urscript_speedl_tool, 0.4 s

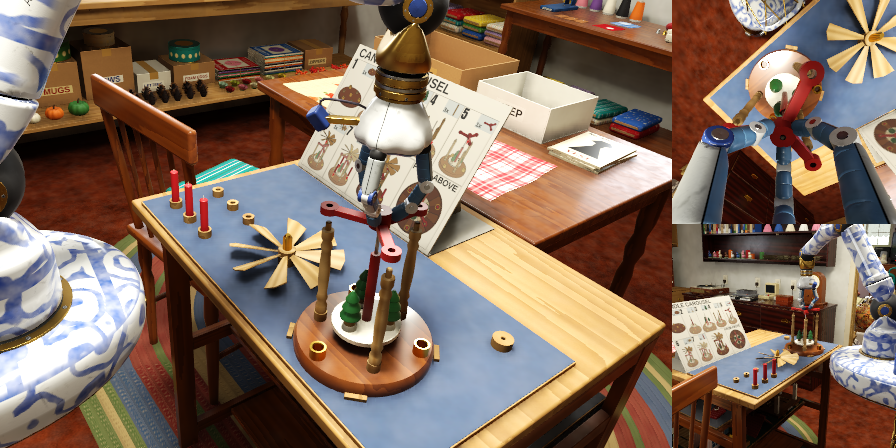R 90 371 647, -1 100 -2, 48 2 88, 22, tips 0 -20 145, 16 9 145, -16 9 145. Base. Camera 606, 4 52 85, 100 -9 0

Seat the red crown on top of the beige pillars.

speedl(in_tool([0.000, 0.001, 0.027, 0.00, 0.00, 0.00]), a=5)
rq_move(243)
set_thumb([0.000, 0.000, 0.000])
set_index([0.000, 0.000, 0.000])
set_middle([0.000, 0.000, 0.000])
set_base([0.000, 0.000, 0.000])
